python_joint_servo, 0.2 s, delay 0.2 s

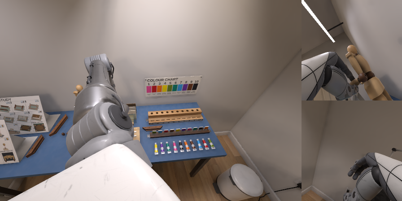R joints 65 69 -100 133 -9 -74 136, 595 -200 332, 47 23 -85, 87 -30 40, 42, tips 14 21 134, 26 79 135, 7 80 135, -11 44 71. L joints 38 88 -121 105 68 -112 -168, 54 772 244, -71 57 -42, 35 -23 -91, 3, tips 17 -38 134, 17 -66 136, 7 -49 68, -11 -47 60. Torso joints 857. Base. Head 57 42. Camera 100 72 802, 41 62 -67, 84 -55 0
right.servo_j([1.137, 1.209, -1.753, 2.328, -0.164, -1.291, 2.367])
right.gripper.move(0.042)
right.move_thumb(0.014, 0.021, 0.134)
right.move_index(0.026, 0.079, 0.135)
right.move_middle(0.007, 0.080, 0.135)
right.move_ring(-0.011, 0.044, 0.071)
left.servo_j([0.667, 1.536, -2.108, 1.829, 1.185, -1.963, -2.927])
left.gripper.move(0.003)
left.move_thumb(0.017, -0.038, 0.134)
left.move_index(0.017, -0.066, 0.136)
left.move_middle(0.007, -0.049, 0.068)
left.move_ring(-0.011, -0.047, 0.060)
torso.move(0.857)
base.move(0.000, 0.000, 0.000)
head.move(0.991, 0.734)

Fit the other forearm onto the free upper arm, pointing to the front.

right.move_thumb(0.014, 0.022, 0.134)
right.move_index(0.027, 0.080, 0.135)
right.move_ring(-0.011, 0.043, 0.070)
left.servo_j([0.671, 1.537, -2.107, 1.820, 1.181, -1.963, -2.939])
left.gripper.move(0.000)
left.move_thumb(0.019, -0.052, 0.129)
left.move_index(0.019, -0.052, 0.131)
left.move_middle(0.007, -0.048, 0.068)
left.move_ring(-0.011, -0.046, 0.060)
